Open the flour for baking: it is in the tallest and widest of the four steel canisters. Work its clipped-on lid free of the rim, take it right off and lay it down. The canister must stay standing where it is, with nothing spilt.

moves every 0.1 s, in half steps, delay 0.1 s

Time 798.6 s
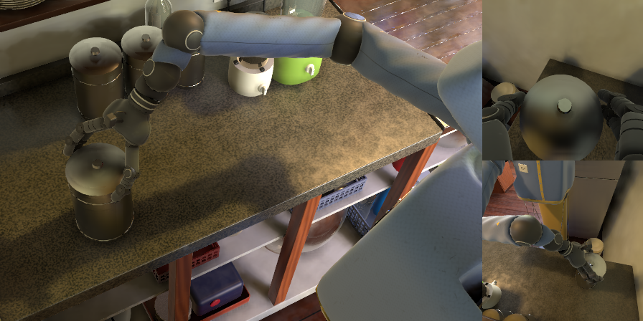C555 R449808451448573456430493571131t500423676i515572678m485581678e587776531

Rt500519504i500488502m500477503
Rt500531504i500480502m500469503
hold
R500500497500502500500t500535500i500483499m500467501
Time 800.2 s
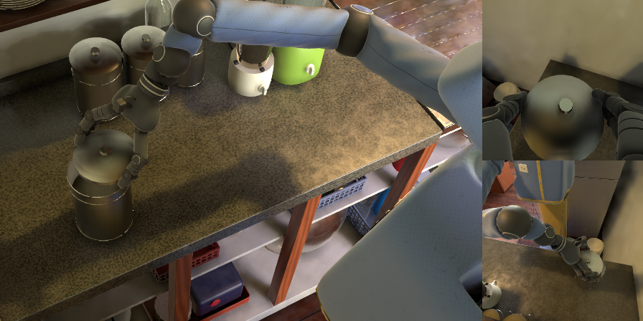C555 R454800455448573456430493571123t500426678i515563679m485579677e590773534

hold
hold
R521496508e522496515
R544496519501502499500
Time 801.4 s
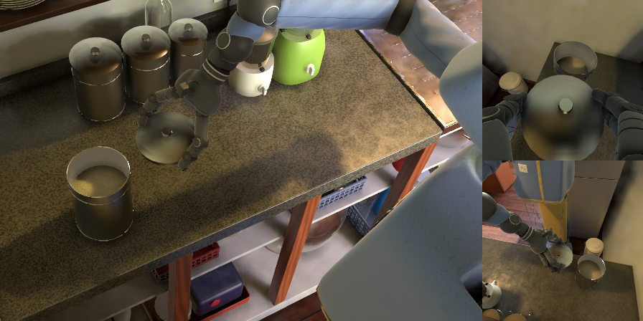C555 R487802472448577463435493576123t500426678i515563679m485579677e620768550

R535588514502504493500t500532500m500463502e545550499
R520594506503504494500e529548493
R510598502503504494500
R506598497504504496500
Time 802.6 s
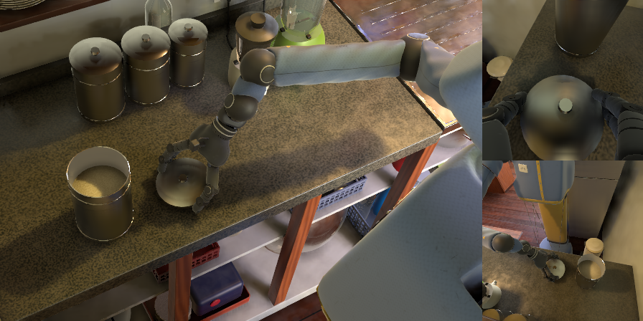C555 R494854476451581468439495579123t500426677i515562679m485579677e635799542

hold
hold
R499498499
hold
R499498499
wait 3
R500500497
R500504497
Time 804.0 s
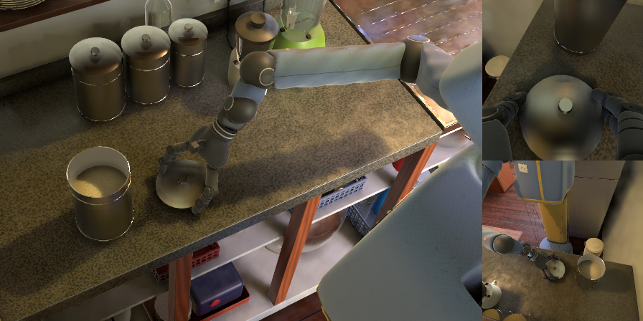C555 R494856476451581468440495580123t500426677i515562679m485579677e636801542

R500498497
hold
hold
hold
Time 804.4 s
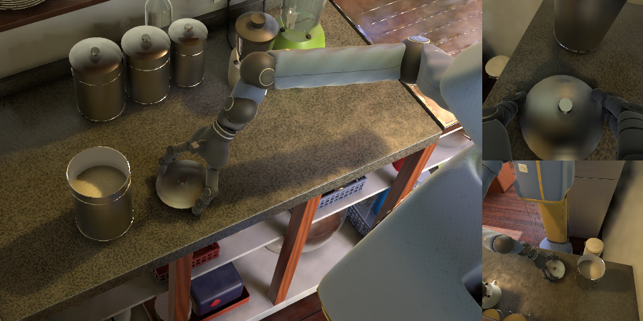C555 R494856476451581468440495580123t500425677i515562679m485579677e636801542

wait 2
Rt500519502i500489501m500477503
Rt500503501i500498500m500496501
Rt500499500i500501500m500501500
Rt500498500i500503500m500503500
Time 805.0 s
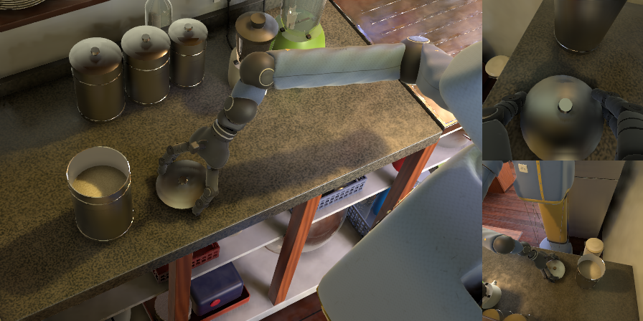C555 R494856476451581468440495580124t500425677i515562680m485579677e636801542

Rt500497500i500505500m500503500
Rt500494500i500510500m500505500
Rt500486499i500517500m500509501
Rt500490500i500517500
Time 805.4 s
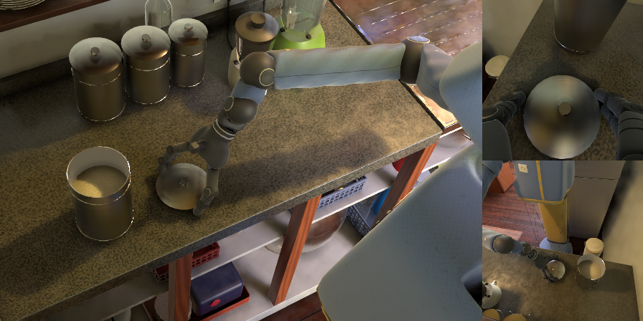C555 R494856476451581468440495580136t500419677i515570680m485585677e636801542

Rt500493500i500515499m500503501
Rt500499500m500497500
Ri500504499m500497500
hold
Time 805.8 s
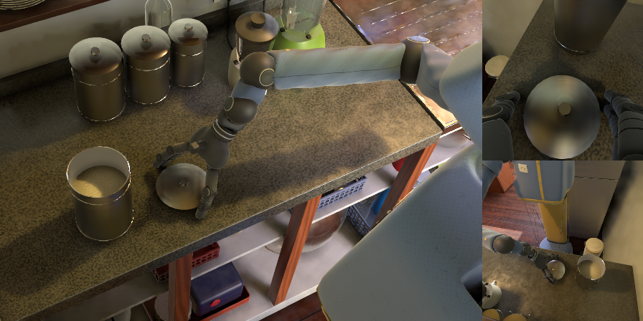C555 R494856476451581468440494580152t500410677i515587679m485590678e636801542

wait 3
R499496496
hold
hold
R501494499
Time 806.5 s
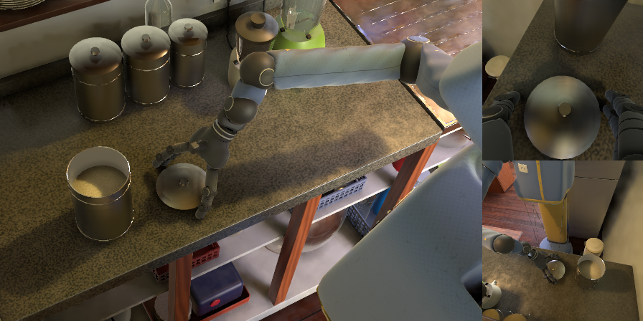C555 R494856476451581468440494580152t500410676i515588678m485588678e636801542

R507482502
R515468508501500501500
R523452514
R535438520
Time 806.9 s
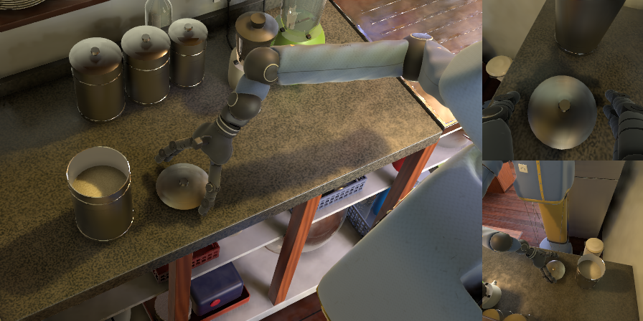C555 R497851477450581469440494580152t500410676i515588678m485588678e638799543

R543430526
R548424529e544450530
R551428529
R548432529
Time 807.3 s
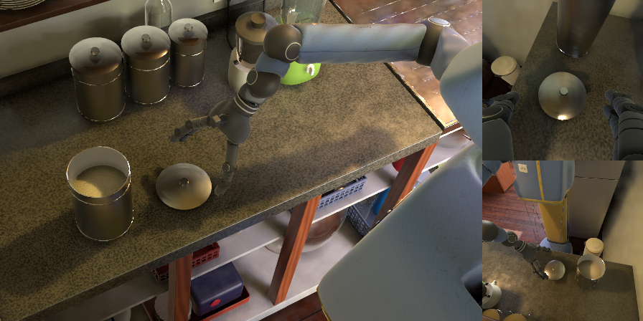C555 R505838482450581469440493580152t500410676i515588678m485588678e645791548

R540446523
R528460515
R512480508
R503494500
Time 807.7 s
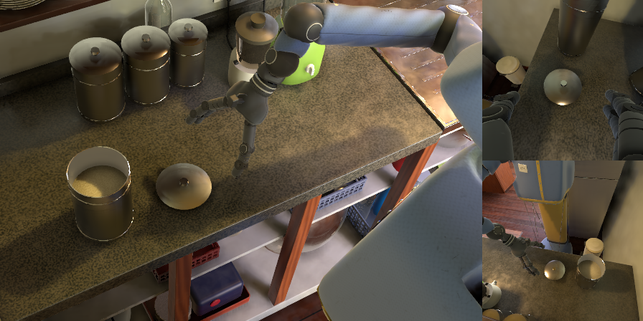C555 R514826488450581469440493580152t500410676i515588678m485588678e653783552

hold
R499498496
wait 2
R500498494
hold
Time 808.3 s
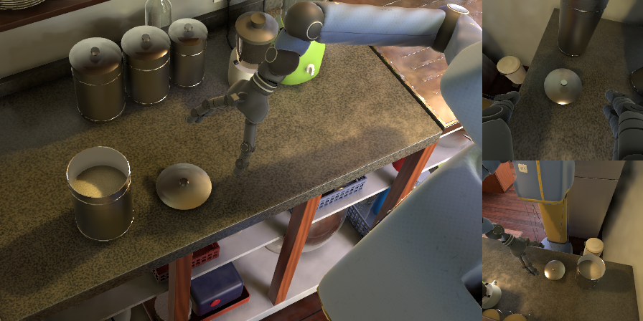C555 R514826488450581469440494579152t500410676i515588678m485588678e654783552

hold
hold
hold
hold
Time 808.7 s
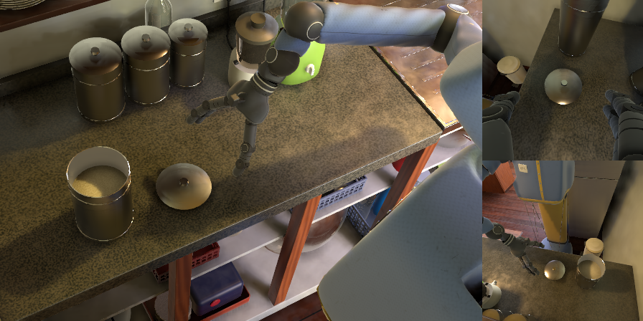C555 R514826488450581469440494579152t500410676i515588678m485588678e654783552

hold
hold
hold
hold
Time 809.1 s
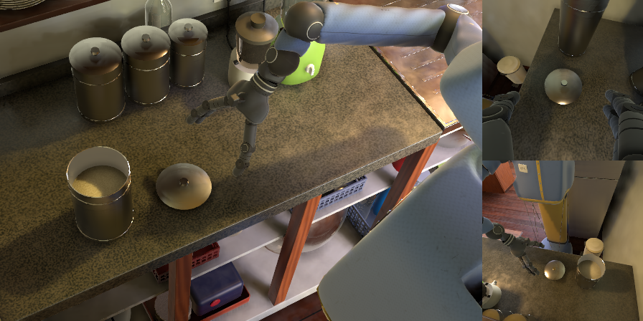C555 R514826488450581469440494579152t500410676i515588678m485588678e654783552

done
